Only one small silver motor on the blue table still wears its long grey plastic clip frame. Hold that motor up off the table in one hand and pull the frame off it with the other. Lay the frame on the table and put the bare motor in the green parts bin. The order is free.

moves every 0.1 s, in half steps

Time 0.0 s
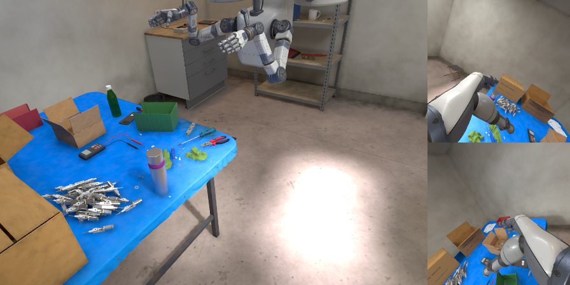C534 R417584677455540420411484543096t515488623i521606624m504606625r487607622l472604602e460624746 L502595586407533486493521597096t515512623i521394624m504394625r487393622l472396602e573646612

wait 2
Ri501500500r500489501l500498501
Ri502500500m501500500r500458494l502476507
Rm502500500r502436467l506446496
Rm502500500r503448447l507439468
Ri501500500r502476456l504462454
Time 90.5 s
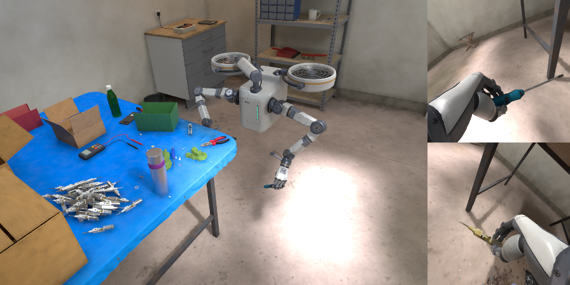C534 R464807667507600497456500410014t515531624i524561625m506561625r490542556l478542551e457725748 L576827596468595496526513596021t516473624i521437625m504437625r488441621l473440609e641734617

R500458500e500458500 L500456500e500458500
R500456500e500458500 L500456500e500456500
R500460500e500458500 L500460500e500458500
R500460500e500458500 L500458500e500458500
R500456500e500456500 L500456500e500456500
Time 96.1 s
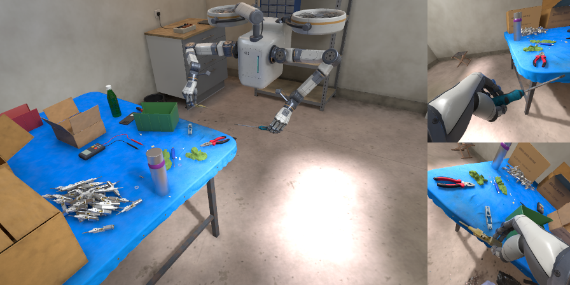C534 R454696648507600501451505413014t515531624i524561625m506561625r490542556l478542551e452641736 L563714593447585507535514593021t515473624i521437625m504437625r487440622l473440609e645631620

R456428462505510497500 L418468502499480506500
R446434462506510498500 L413478505501476502500
R427446466508512497500 L406478505500476500500
R410466473508512497500t500511497m500494497r500501500 L400478507500474500500
R399492486508510497500 L403480508500474500500
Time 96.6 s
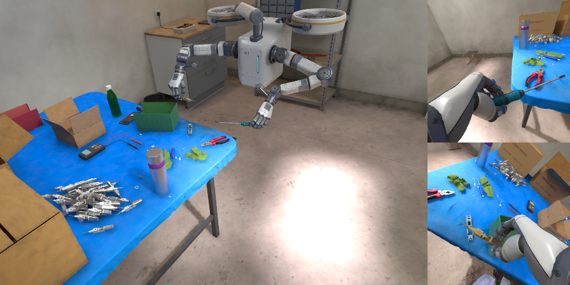C534 R436680639511599507443512419014t515531624i524561625m506561625r490543556l478542551e449638723 L539707593445583495514515598021t515473624i521437625m504437625r487440622l473440609e635657613

R391506491506510498500 L401482509500474500500e377616472
R389510493506510498500 L404490509502474499500e362596482
R398510494507510500500 L408500511503474500500e363576497
R406510495506510501500 L412508514503476500500
R419510496506508501500 L413512515504478499500
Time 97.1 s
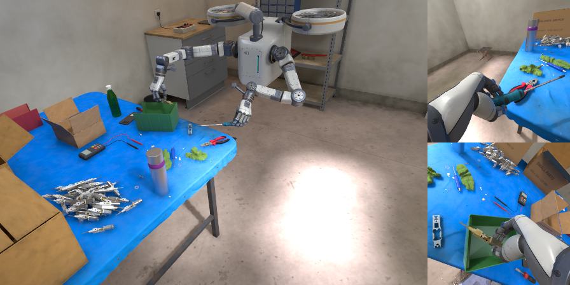C534 R409682638515598513437519425014t515531624i524560625m506560625r490543556l478542551e448638709 L514705596448584484490513599021t515473624i521437625m504437625r487440622l473440609e600681610

R436508496503506500500 L417514517504478499500
R462504498501504502500 L418512516504478502500e389518527
R483500500 L418512516504478502500e393506529
L421512517504478499500
L429512514504482499500
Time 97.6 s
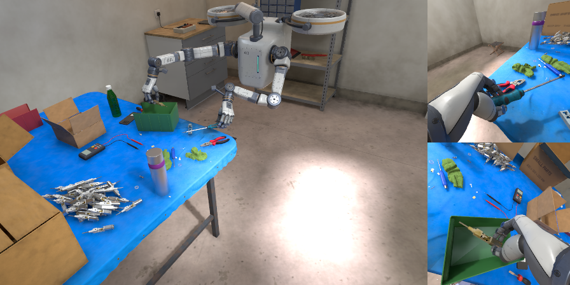C534 R400683637515598514434520427014t515531624i524560625m506560625r490543556l478542551e449637701 L491710600454585477470509595021t515473624i521437625m504437625r487440622l473440609e570686618

L441510510503486500500
L454508508501488502500
L473504507501492502500
hold
L499500498
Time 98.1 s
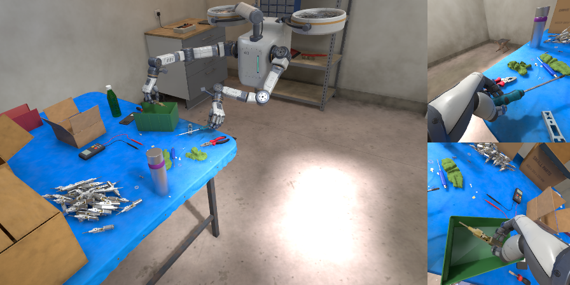C534 R400683637515598514434520427014t515531624i524560625m506560625r490543556l478542551e449637701 L481712602456586474461508592021t515473624i521437625m504437625r487440622l473440609e557684625

R500500500 L502500499500500500500
hold
hold
R500502500 L500500500
R500518500502500499500 L500504500
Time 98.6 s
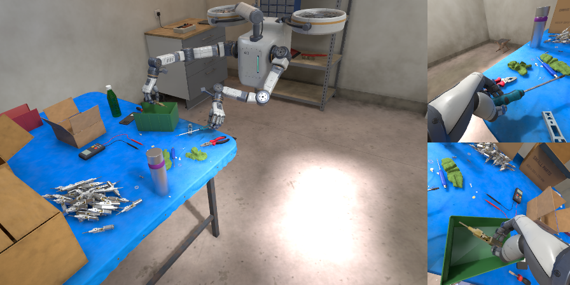C534 R400684637515598514434520427014t515531624i524560625m506560625r490543556l478542551e449637701 L481712602456586474461508592021t515473624i521437625m504437625r487440622l473440609e557684625

R498538501 L500506500500500497500
R498554501 L499510498502500496500
R498566501 L497512500502500496500
R497572500 L498514501502500496500e495494496
R497576500 L500514500504500495500e494490492
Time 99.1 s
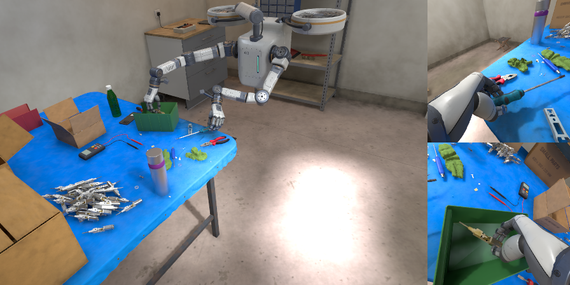C534 R399701638515598515434521428014t515531624i524560625m506560625r490543556l478542551e450644700 L481715602459588476461507592021t515473624i521437625m504437625r487440622l473440609e557684625

R498570501 L500514497503500493500e494490492
R500560500 L500516500e494492495
R500548500 L498514501502500496500e495492496
R500540500 L500512500502500496500e495492496
R499532498 L500510500502500496500e495492493
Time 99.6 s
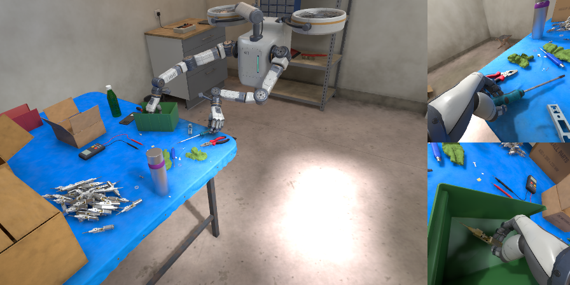C534 R399715638515598515434521428014t515531624i524560625m506560625r490543556l478542551e451650698 L481719602463590478461507592021t515473624i521437625m504437625r487440622l473440609e555682624

R500524500 L499506498e495492493
R500512500
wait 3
R500500500
R500502500
R500506500
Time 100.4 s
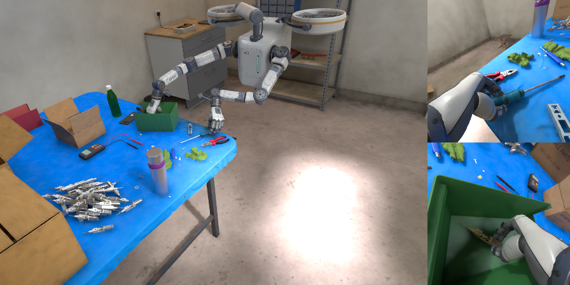C534 R399718638515598515434521428014t515531624i524560625m506560625r490543556l478542551e452652696 L481720602464591478461507592021t515473624i521437625m504437625r487440622l473440609e554681623

R500508500
R500508500
R500508500 Lt505476492i499517494
R500508500
R500510500
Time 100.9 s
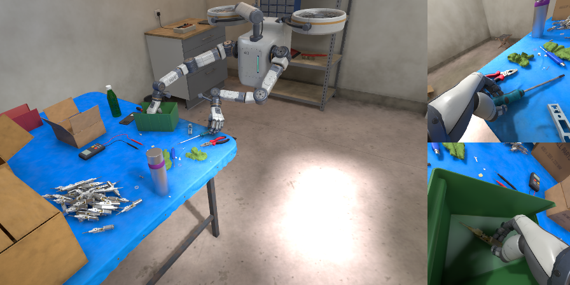C534 R399720638515598515434521428014t515531624i524560625m506561625r490543556l478542551e453653696 L481720602464591478461507592021t516473624i522437625m504437625r487440622l473440609e554681623

R500510500
R500498500m500495499
hold
Rt501513497
hold
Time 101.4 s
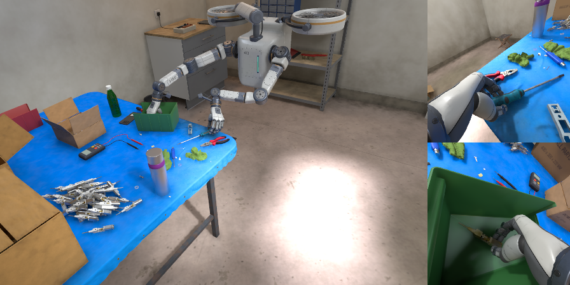C534 R399720638515598515434521428014t515531624i524560625m507560625r490543556l478542551e453653695 L481720602464591478461507592021t516473624i522437625m504437625r487440622l473440609e554681623

hold
hold
Rt501508497i499496499m500497498 Lt502484496i499511496m500503499
R500502500499500498500t500502500i500499500m500499500 L500500500t501496499i500503499m500501500r500501500
Rt500498500i500502500m500502500 Lt500502500i500498500m500498500r500498500l500498500
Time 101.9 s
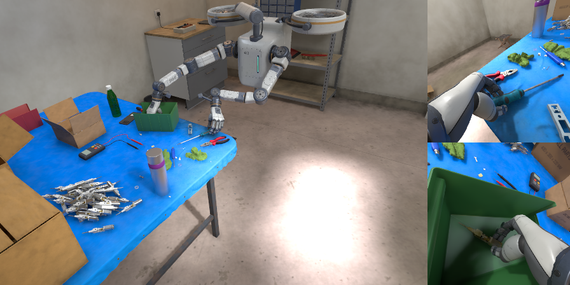C534 R399720638516598514434521427016t515530625i524560625m507561625r490543556l478542551e453653695 L481720602464591478461507592023t516474625i522436625m504437626r487440622l473440609e554681623

Rt500497500i500504500m500504500 Lt500503500i500496500m500496500r500496500l500496500
Rt500494500i500507500m500508500r500499501l500500501 Lt500506500i500494500m500492500r500490500l500491500
R500500500t500494500i500507500r500498503l500499504 Lt500510500i500489500m500489500r500485500l500486500
Rt500497500i500506500m500506500r500499503l501497504 Lt500507500i500492500l500488500
Ri500505500m499504500r500498506l500499504 Lt499503500l500490500
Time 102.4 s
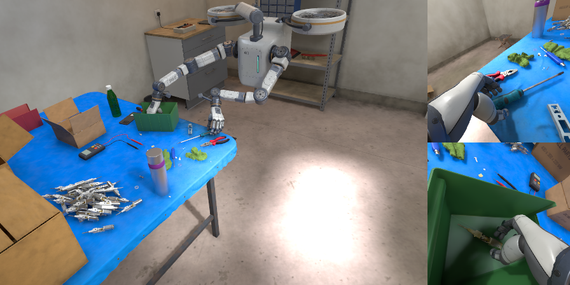C534 R399720638516598514435521427029t515524625i523568625m507568625r490542559l478540554e453653695 L481720602464591478461507592043t516483625i522425625m504425626r487425622l473425609e554681623

Rr500500504l500500502
Rr500500503l500500502
Ri501502501r500500502l501500502 Lt500499500
Rr500500502
Rm500500501r500500502l501500502
Rm500499500r500500502
hold
Rt500501500m501499500r500499501l500499501
hold
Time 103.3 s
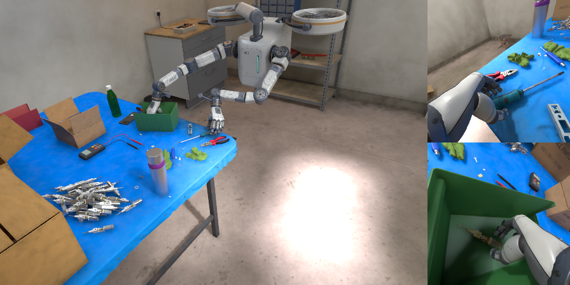C534 R399720638516598514434521427030t515525625i524569625m506569625r490540566l479539559e453653695 L481720602464591478461507592043t515482625i522425625m504424626r487424622l473422609e554681623

Rm500499500
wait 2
R500488500 L503488500
R500472500i500501500 L507476503
R500452500i500499500 L514464502500502500500
R501436502 L524454500500504500500
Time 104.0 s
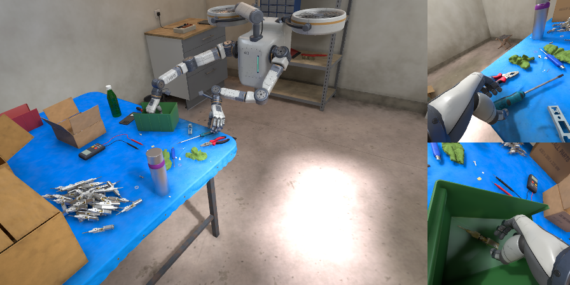C534 R399714638516598514434521427030t515525625i524570626m506569625r490540566l478539559e452651697 L482715602464591478462507592043t515482625i522425625m504424626r487424622l473422609e556680621

R500422500 L544448493500510500500
R498410501 L564446484500518500500
R501402502 L577448477500524500500e586488442
R502402503 L581448477500524500500
R510408517495500503500 L577452477500524497500
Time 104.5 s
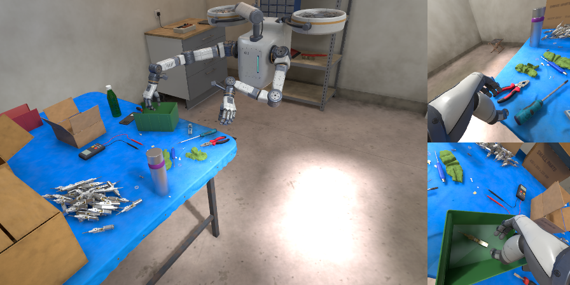C534 R399690638516598514434521427029t515525625i524569626m506569625r490540566l478539559e449641701 L499700598460590484478507597043t515482625i522425625m504424626r487424622l473422609e574678608

R522416531490500507500e488472577 L567458480500522497500
R530430545487500509500e493478598 L554466483500518500500
R535446549485500510500 L542474487500512500500
R532460541487500509500 L521486495500506500500
R524472530492500506500 L506496498
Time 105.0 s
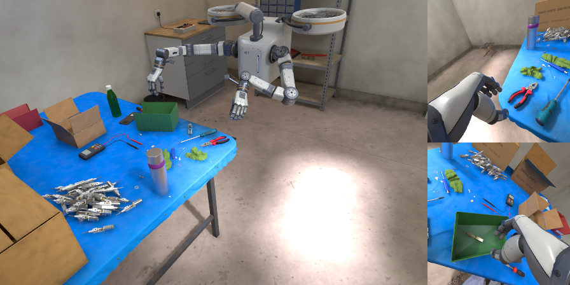C534 R406672648506600503433506426029t515525625i524569626m506569625r490540566l478539559e449636724 L513692594459591490492507599043t515482625i522425625m504424626r487424622l473422609e591673603

R512486514
R503496505497498500500
R500500500
hold
hold
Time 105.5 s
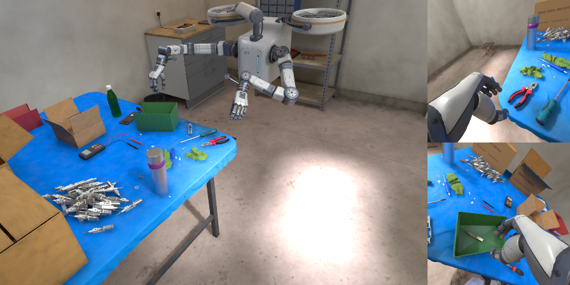C534 R408670650505600500433504426029t515525625i524569626m506569625r490540566l478539559e449636728 L513692594459591490492507599043t515482625i522425625m504424626r487424622l473422609e591673603

hold
L480508502499494498500
L459518504498490497500
L440526506497486495500
L429530506497482495500e410506522
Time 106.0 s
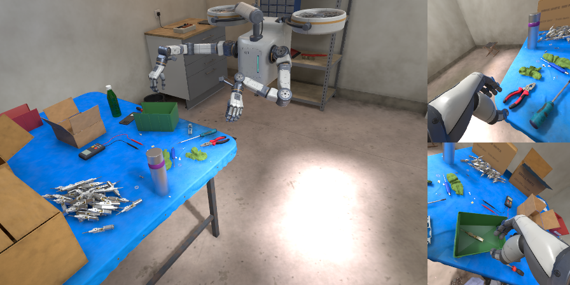C534 R408671650505600500433504426029t515525625i524569626m506569625r490540566l478539559e449636728 L505696594462591486485509599043t515482625i522425625m504424626r487424622l473422609e580675605

L423532508497480495500e403502529
L421534509495480493500e405500538
L433536509497482495500e420498539
L446538507496486498500
L470534502497492500500
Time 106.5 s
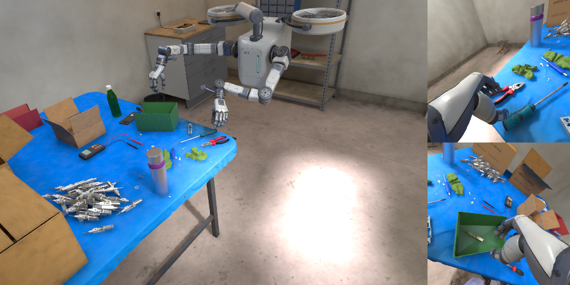C534 R408671650505600500433504426029t515525625i524569626m506569625r490540566l478539559e449636728 L486706596470592477469513594043t515482625i522425625m504424626r487424622l473422609e558675615

L488528501
L497522500
L500518500500500500500
hold
hold
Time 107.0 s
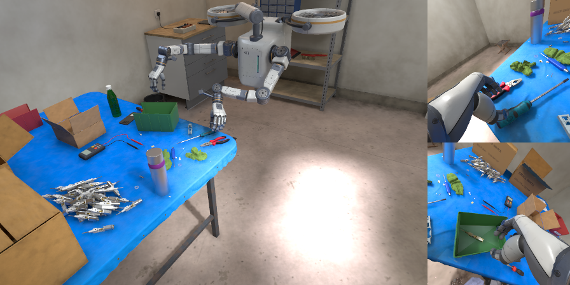C534 R408671650506600500433504426029t515525625i524569626m506569625r490540566l478539559e449636728 L485711596470592476468514594043t515482625i522425625m504424626r487424622l473422609e557677617

hold
L500502500
L500504500
L500506500
L500506500
L500508500
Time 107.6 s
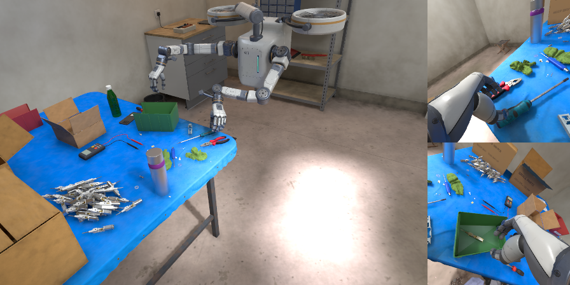C534 R408671650506600500433504426029t515525625i524569626m506569625r490540566l478539559e449636728 L485712596470592476468514594043t515482625i522425625m504424626r487424622l473422609e557677617

L500510500
L501510502
L500510503
L500510500
L500508500
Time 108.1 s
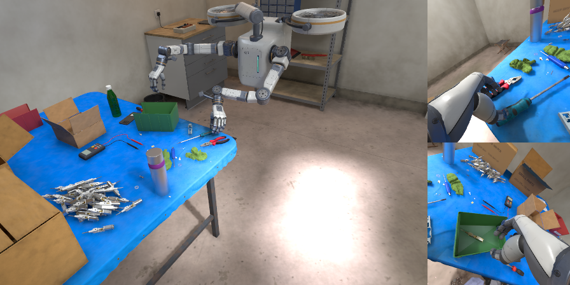C534 R408671650505600500433504426029t515525625i524569626m506569625r490540566l478539559e449636728 L485714597470592476468514594042t515482624i522425625m504424626r487424622l473422609e557678618

L500500500
hold
Lt499501500
hold
hold
hold
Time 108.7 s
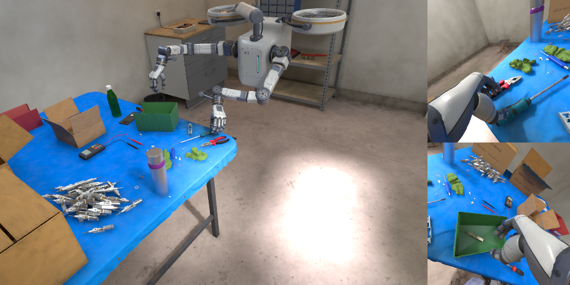C534 R408671650506600500433504426029t515525625i524569626m506569625r490540566l478539559e449636728 L485714597470592476468514594042t515482624i522425625m504424626r487424622l473422609e557678618

Lt499501500
hold
hold
hold
Lt500502500
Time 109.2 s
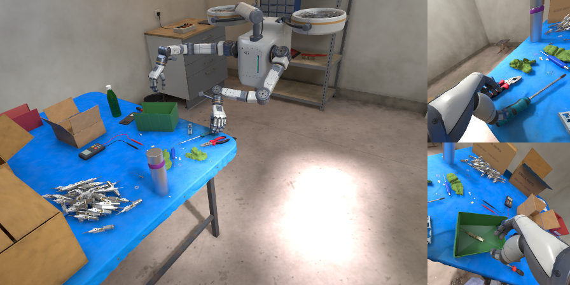C534 R408671650506600500433504426029t515525625i524569626m506569625r490540566l478539559e449636728 L485714597470592476468514594042t515482624i522425625m504424626r487424622l473422609e557678618

hold
hold
hold
hold
hold
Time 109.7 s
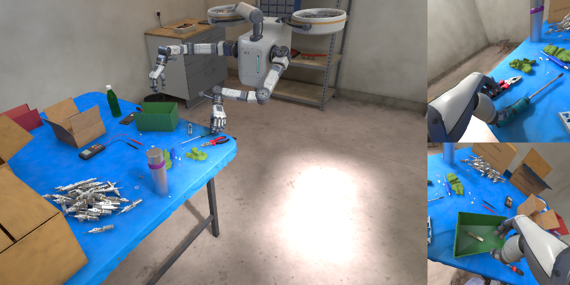C534 R408671650506600500433504426029t515525625i524569626m506569625r490540566l478539559e449636728 L485714597470592476468514594043t515483624i522425625m504424626r487424622l473422609e557678618

hold
Lt499500500
Lt499500500
Lt500499500
Lt501500500
Lt501500500
L500500497
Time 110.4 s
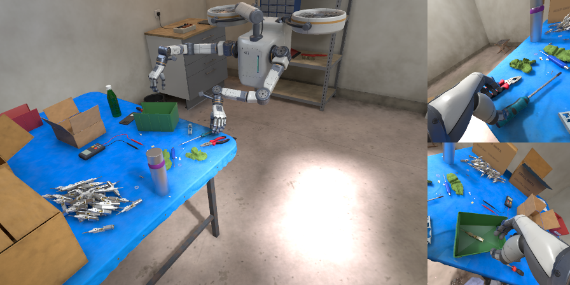C534 R408671650506600500433504426029t515525625i524569626m506569625r490540566l478539559e449636728 L485714597470592476468514594043t515482624i522425625m504424626r487424622l473422609e557678618

L503500493
L505502489t499500500
L505502489
L506502488
L505504487
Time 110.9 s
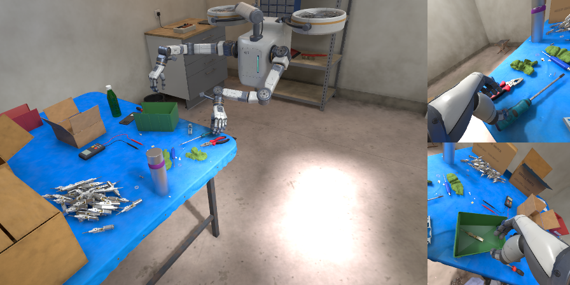C534 R408671650505600500433504426029t515525625i524569626m506569625r490540566l478539559e449636728 L486714594470592476468514594042t515482624i522425625m504424626r487424622l473422609e558678617

L505504487
L505502489
L506500491
L503498493
hold
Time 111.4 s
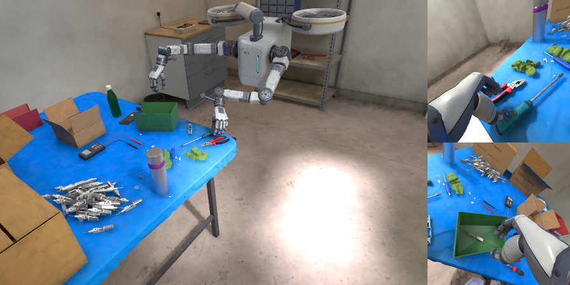C534 R408671650506600500433504426029t515525625i524569626m506569625r490540566l478539559e449636728 L487715591470592476468514594043t515482624i522425625m504424626r487424622l473422609e560678616

hold
hold
L500486500
L503472500
L517456500500504500500
L533446499500506500500
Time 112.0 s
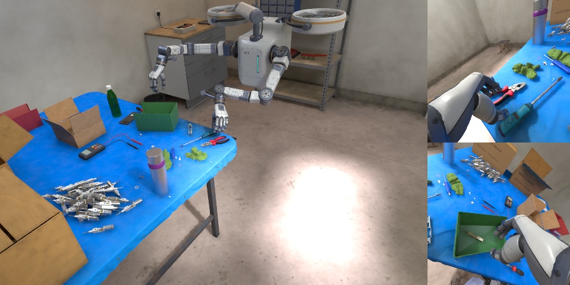C534 R408671650506600500433504426029t515525625i524569626m506569625r490540566l478539559e449636728 L488709592470592476469514594043t515482624i522425625m504424626r487424622l473422609e561677614

L561440496500510500500
L581440497502514499500e576488456
L585444496502516499500e583484458
L578452496499514498500e576484468
L564462497499512498500
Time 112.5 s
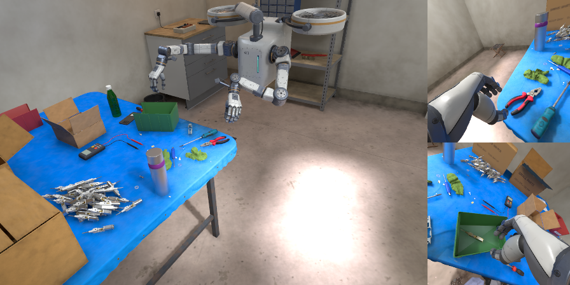C534 R408671650506600500433504426029t515525625i524569626m506569625r490540566l478539559e449636728 L508693591467592480481514597043t515482624i522425625m504424626r487424622l473422609e579674604

L548472498500508500500
L524484500502504499500
hold
L499500498
L499500498500500500500
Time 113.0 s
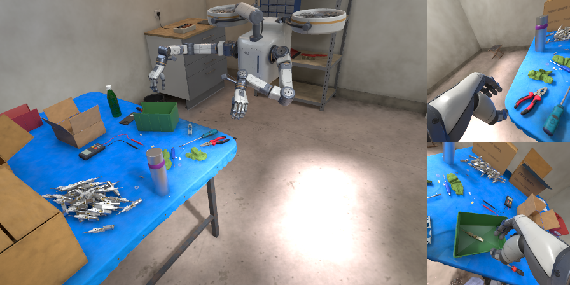C534 R408671650506600500433504426029t515525625i524569626m506569625r490540566l478539559e449636728 L514689590467593482485514598043t515482624i522425625m504424626r487424622l473422609e586672602

L500500500
hold
hold
hold
hold
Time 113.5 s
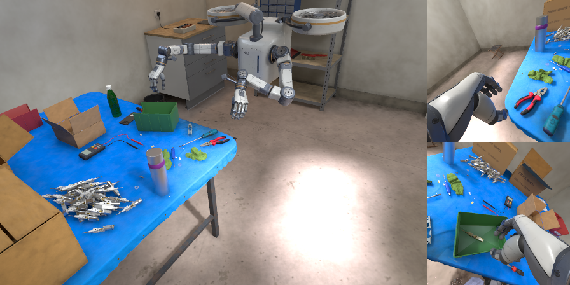C534 R408671650506600500433504426029t515525625i524569626m506569625r490540566l478539559e449636728 L514689590467593482485514598043t515482624i522425625m504424626r487424622l473422609e586672602

hold
hold
hold
hold
hold
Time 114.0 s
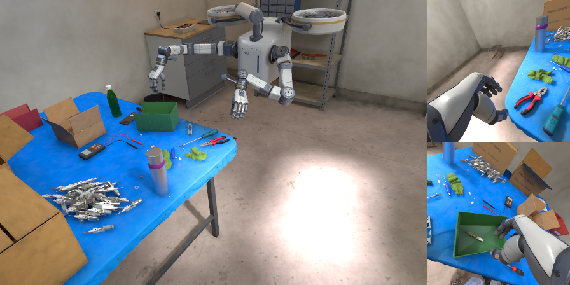C534 R408671650506600500433504426029t515525625i524569626m506569625r490540566l478539559e449636728 L514689590467593482485514598043t515482624i522425625m504424626r487424622l473422609e586672602

done
